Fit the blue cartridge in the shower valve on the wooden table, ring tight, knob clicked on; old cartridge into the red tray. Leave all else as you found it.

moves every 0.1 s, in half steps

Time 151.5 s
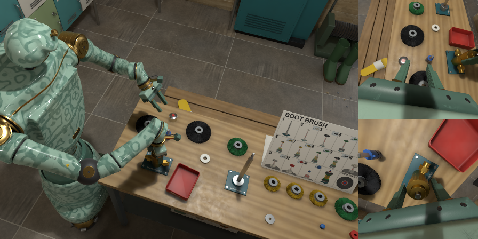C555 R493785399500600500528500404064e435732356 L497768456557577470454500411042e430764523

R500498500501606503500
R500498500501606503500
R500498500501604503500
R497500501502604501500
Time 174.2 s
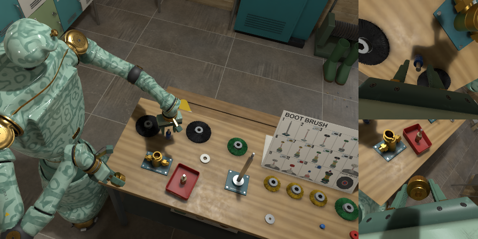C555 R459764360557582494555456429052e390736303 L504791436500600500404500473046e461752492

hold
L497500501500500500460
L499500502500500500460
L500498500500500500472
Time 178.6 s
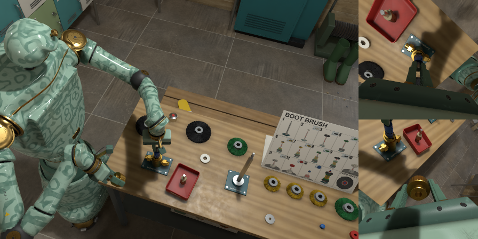C555 R459764360557582494555456429052e390736303 L491771400500600501400500494010e471734467

L500536500500478500500
L500530500500496500500
L500514500498518499500
L500506500498530499500
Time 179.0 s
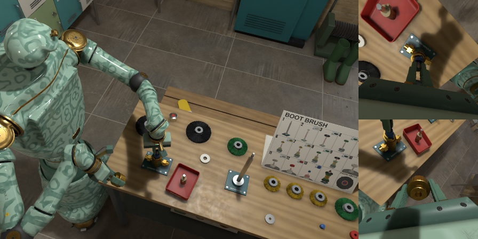C555 R459764360557582494555456429052e390736303 L492776400499600501401500489010e469737467

L500506500499528502500
L500510500500508500500
L498512499500488500500
L498508499500486500500
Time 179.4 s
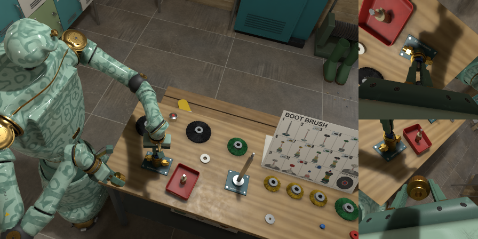C555 R459763360557582494555456429052e390736303 L492778400499600501400499499010e468738466

hold
hold
L500506500498498499530
hold
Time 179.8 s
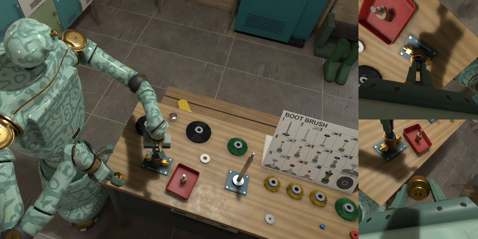C555 R459763360557582494555456429052e390736303 L492778400499600501400499497010e468738467

hold
L500498500500500500500
L498490503500500500532
L501458513498494496500
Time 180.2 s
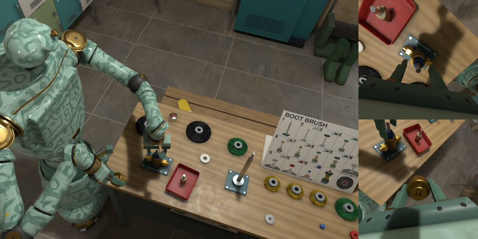C555 R459763360557582494555456429052e390736303 L492779400500600501400500496070e468739467

R504500505501500503500 L507430529496484492500e524468535
R527504532502500516500 L516442559490468486500e520482571
R554508560501502532500 L523474588484452480500e507506605
R569508577501502542500 L530496606482444476500e493520623
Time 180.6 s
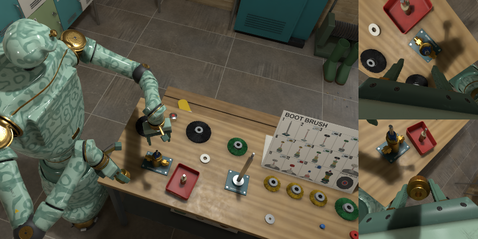C555 R464765366547588494559464428052e402735310 L495768411511599494404509474072e472736482

R567506580504500541500 L529504608479444477500e480526621
R562506577505500539500 L527510604479444477500e464530615
R562504577505500539500 L525520603478442476500e450534611
R565506576506500535500 L525534600475442476500e439536603
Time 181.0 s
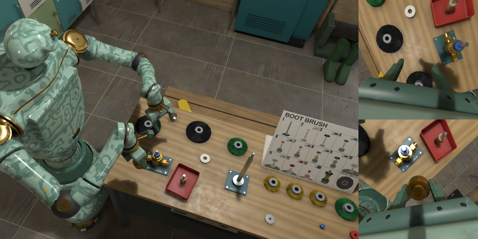C555 R479766383518598497566486427052e425728329 L501770434532594488426517435072e465742507

R566510575506500530500 L524546598475444476500
R563514568506500521500 L525552593475448476500
R553516557503500509500 L524554590472448477500
R531510533 L522556589471448476500
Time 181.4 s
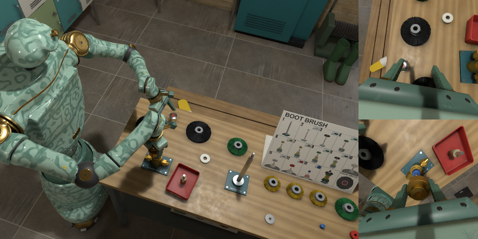C555 R492769397500600500568500426052e436725352 L506781454552584487461510408072e449747527

R512502511501500498500 L520552583472454477500
R501500498 L512532551483472486500
L504510519494490494500
hold
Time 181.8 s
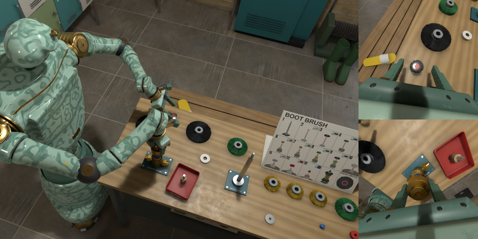C555 R493770399500600500568500426052e437725354 L509789465563576489483500401072e440747536

hold
R497514501
R497528501
R499536502
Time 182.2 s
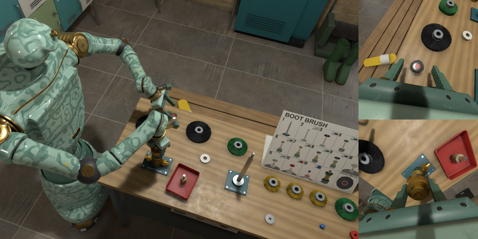C555 R493773399500600500568500426052e436727354 L509789466564576489483500401072e440747536

R499534502
R498526503
R499516502
R498510499
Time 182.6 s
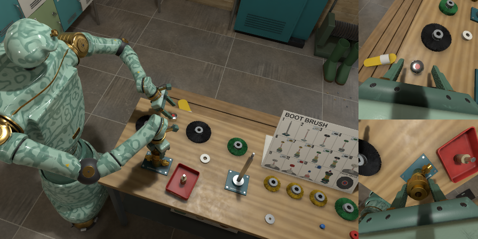C555 R493779399500600500568500426052e435730355 L509789466564576489483500401072e440747536

R498508499
R500506500
hold
hold
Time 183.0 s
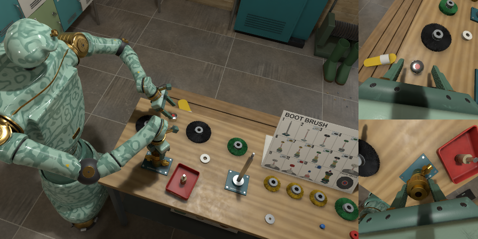C555 R493781399500600500568500426052e435731356 L509789466564576489483500401072e440747536

hold
R498512499
R498524499
R499518502
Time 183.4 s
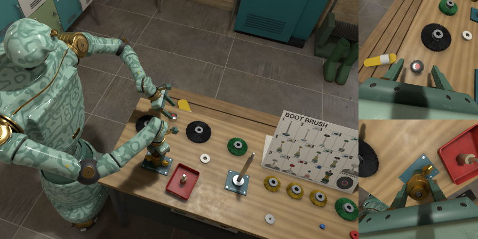C555 R493783399500600500568500427052e434732356 L509789466564576489483500401072e440747536

R500510500500508500500
R498500499499544502500
R498500499500582500500
R498500499501600503500
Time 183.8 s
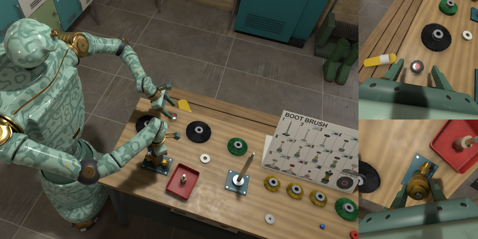C555 R493784399501600500533499406052e434732356 L509789466564576489483500401072e440747536

R497500501501604503500
R497500501502604504500
R497500501503604502500
R496500502503604502500
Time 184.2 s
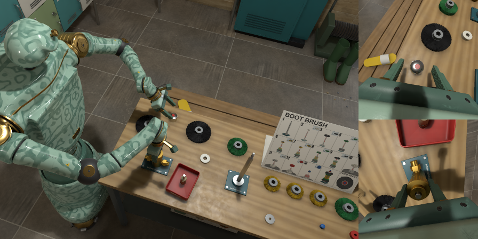C555 R493784398501600499457499410052e435731355 L509789466564576489483500401072e440747536

R498500503503604502500
R498500503503604502500
R497500505503604502500
R497500505504602501500
